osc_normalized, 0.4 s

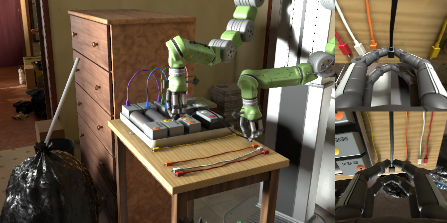R 604 -169 180, 1 0 -100, 45 89 1, 2, tips 19 -7 147, 18 11 146, -18 5 145, -18 -5 145. L 289 -10 36, -14 6 -99, -39 -92 0, 8, tips 18 12 146, 18 -13 146, -18 -5 143, -18 6 143. Base. Camera 1618 747 636, -69 -65 -31, -69 72 0

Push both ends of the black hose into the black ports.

[-0.003, -0.010, 0.026, -0.002, 0.002, -0.005, 1.00, 0.000, 0.000, 0.000, 0.000, 0.000, 0.000, 0.000, 0.000, 0.000, 0.000, 0.000, 0.000, -0.001, -0.002, -0.034, 0.002, 0.021, -0.009, 1.00, 0.000, 0.040, 0.022, 0.000, -0.049, 0.036, 0.000, -0.053, 0.034, 0.000, 0.053, 0.034, 0.000, 0.000, 0.000]
